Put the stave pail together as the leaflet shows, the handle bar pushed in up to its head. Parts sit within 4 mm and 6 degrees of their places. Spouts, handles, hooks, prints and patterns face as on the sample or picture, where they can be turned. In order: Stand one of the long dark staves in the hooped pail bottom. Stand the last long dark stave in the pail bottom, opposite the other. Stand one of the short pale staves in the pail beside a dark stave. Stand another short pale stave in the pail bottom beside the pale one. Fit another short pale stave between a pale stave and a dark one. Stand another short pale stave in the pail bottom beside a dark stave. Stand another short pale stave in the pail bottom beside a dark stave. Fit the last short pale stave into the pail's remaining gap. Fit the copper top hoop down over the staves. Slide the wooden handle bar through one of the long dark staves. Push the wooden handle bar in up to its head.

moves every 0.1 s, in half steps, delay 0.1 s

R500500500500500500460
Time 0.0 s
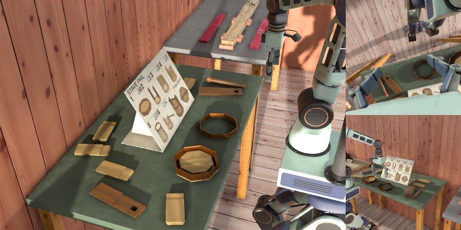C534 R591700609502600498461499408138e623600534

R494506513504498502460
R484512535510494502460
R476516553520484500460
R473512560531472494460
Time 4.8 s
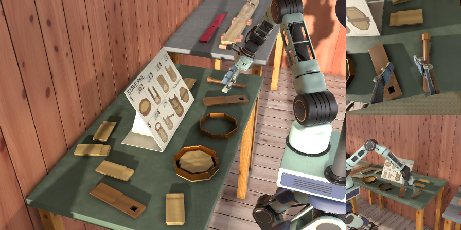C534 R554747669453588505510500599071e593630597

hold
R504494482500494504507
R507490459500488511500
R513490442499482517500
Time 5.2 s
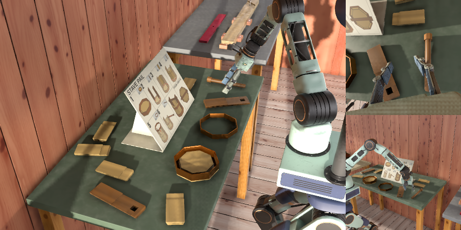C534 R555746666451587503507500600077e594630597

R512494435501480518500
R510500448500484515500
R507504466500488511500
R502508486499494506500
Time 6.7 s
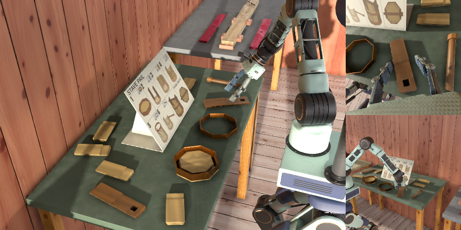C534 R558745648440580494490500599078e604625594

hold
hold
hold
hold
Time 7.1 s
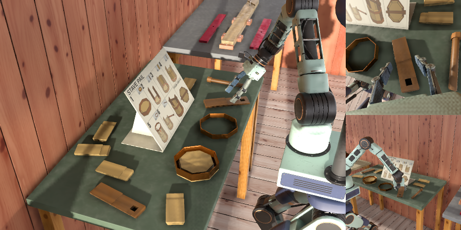C534 R558746647440580493489501599078e604624593

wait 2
R501512498
R499526497
R499530497
R500526500e513514515
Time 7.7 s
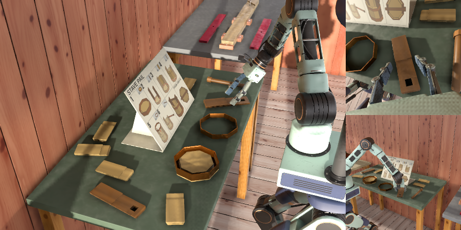C534 R558749646440580493489501599078e604626595

Re511510509
R502504501
hold
R500500500
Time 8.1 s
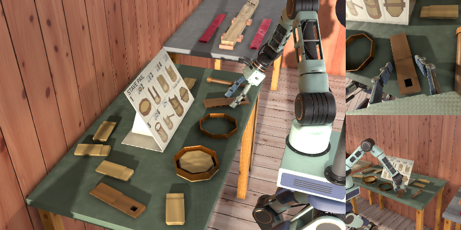C534 R558752646440580493489501599078e606628597

R499500502500500500460
R500500500499500502460
R500500500499500502460
R500500500500500500460
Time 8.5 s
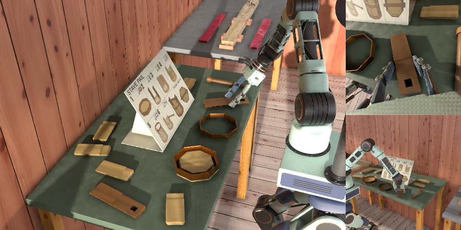C534 R558752646440579493489501599059e606628597

R500500500500500500490
R500500500500500500490
R501496498500500500490
R496480489496506500500
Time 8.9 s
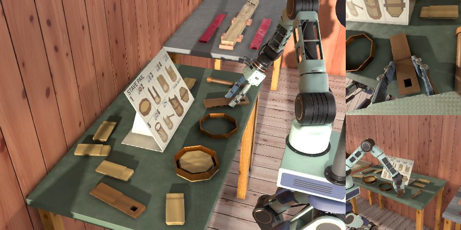C534 R558752646440579493489501599057e606628597

R492462479487512499500
R486452463477522496500
R480450447468530494500
R477454439464532492500
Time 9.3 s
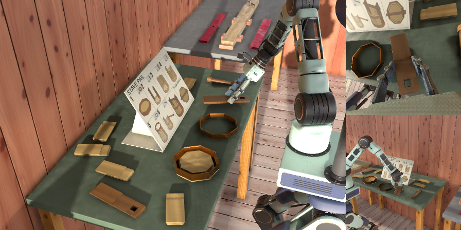C534 R556744640440579491502513599057e604622591

R476460436464532492500
R478466437462532492500
R478466437462532492500
R480466436463530490500
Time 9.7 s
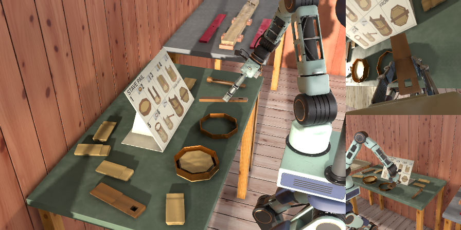C534 R551735626442580484528538588057e599615581

R479468435462530487500
R479468435460530486500
R478470437462528487500
R478470437463530485500
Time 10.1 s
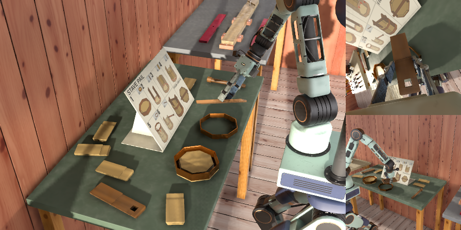C534 R547728612445579474551557565057e596609571

R480472438463530485500
R480472438461528485500
R478472437461528485500
R478472437462528483500
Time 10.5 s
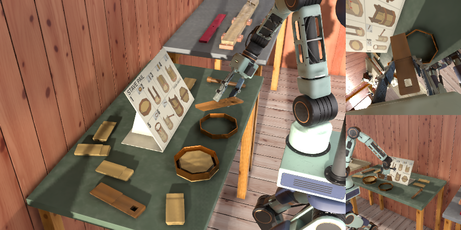C534 R542722598447577464569563534057e594606564

R478474437460528482500
R477476439460528482500
R477476439460530482500
R477478439463528481500
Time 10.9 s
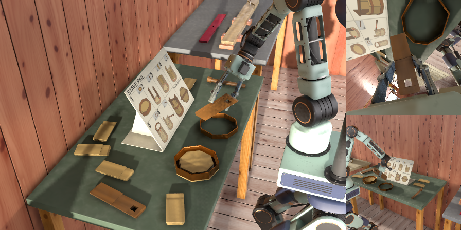C534 R537716585449572454582558500057e594604558

R477480444463528479500
R475482443462528476500
R477484444462528476500
R476490445462528476500
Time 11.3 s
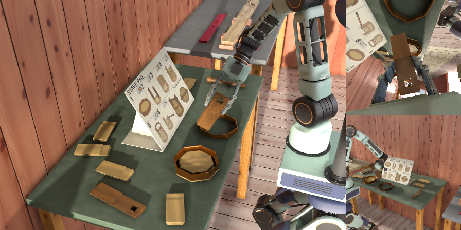C534 R532712572450567445586539468057e593603554

R476494447463526475500
R477502454468524474500
R478510461473520477500
R485518476481514485500
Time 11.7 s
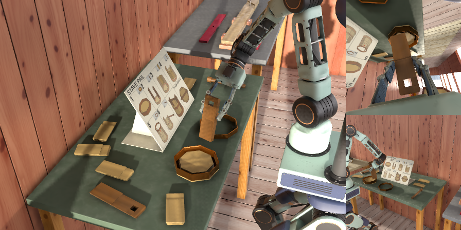C534 R527711561451562439583511445057e591603553

R491522485489508491500
R494516493494504495500
R497508497497502497500
hold
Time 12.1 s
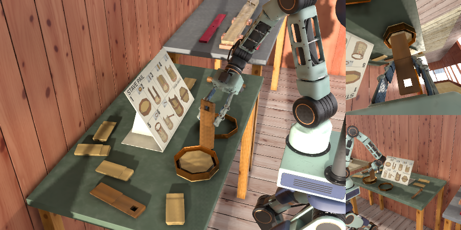C534 R525715558452560436580500440057e588605556

hold
R500500500
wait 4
R499506493502502501500
R499512488503502499500
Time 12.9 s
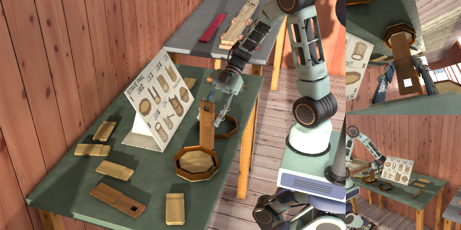C534 R525715558452560436580500440057e588605556

R500514491503502499500
R498514499
R501516503
R503518503
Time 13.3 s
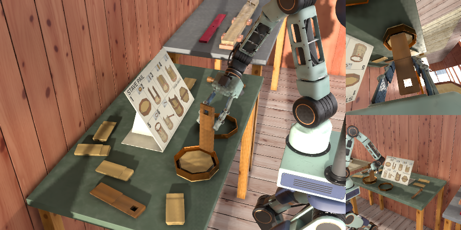C534 R525718557451561438579501439057e587605556

R503520503
R502520501
hold
R500504500
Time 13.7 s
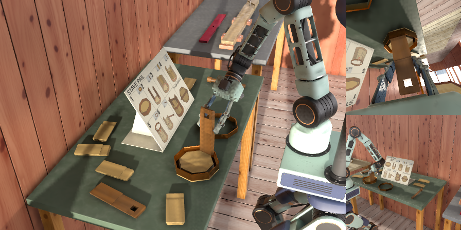C534 R525722557451561438579501439057e585606559

hold
hold
R499510497
R497518497501500498500e497506512
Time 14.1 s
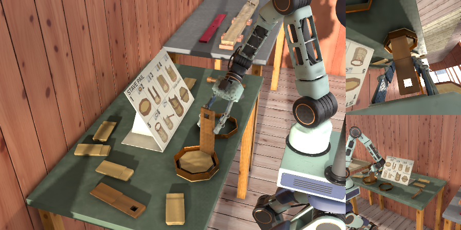C534 R525722557451561438579501439057e585607559

R497524497e494508517
R499524497
R499522497
R499526497
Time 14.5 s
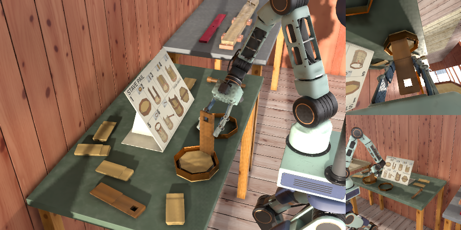C534 R525726557451560437579501439057e584608563

R499530497
R500530496
R500520496
R500508496
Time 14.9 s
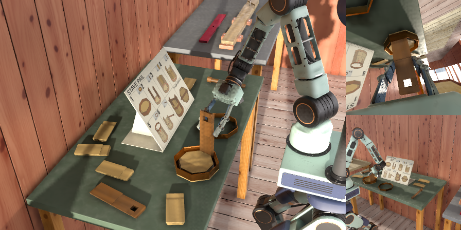C534 R525726557450559437579501438057e583609565

R500504496
hold
hold
hold
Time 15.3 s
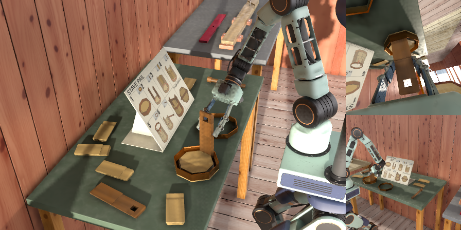C534 R525726557450561438579501438057e584608562

hold
hold
hold
R500500500500500500500
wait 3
R500500500500500500521
hold
hold
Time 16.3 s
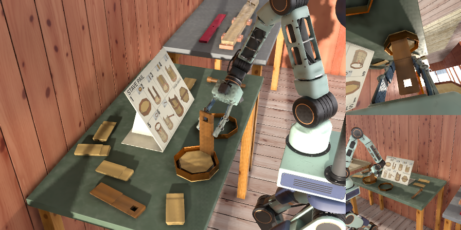C534 R525726557450561438579501438057e584608563

hold
hold
hold
R506496507501500498500
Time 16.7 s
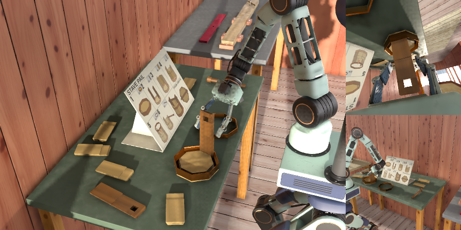C534 R525726557450561438579501438078e584608563

R520486524499500497500
R530466540493504497500
R528436550479514493500
R516412547467520490500
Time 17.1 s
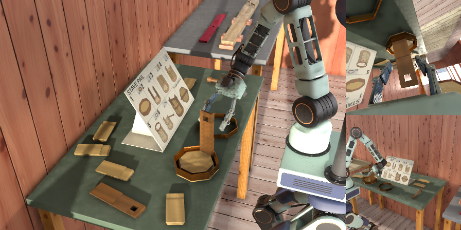C534 R529720563450559437577497436078e586607562

R497410531460522486500
R478418514455522484500
R464430501453522483500
R458440496453522483500
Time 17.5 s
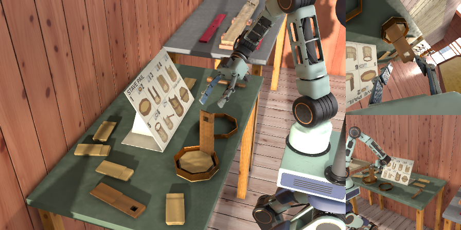C534 R527702569445545430564469430078e589606562

R455446493451524482500
R452454489454524481500
R450460489454524481500
R451466487455524482500
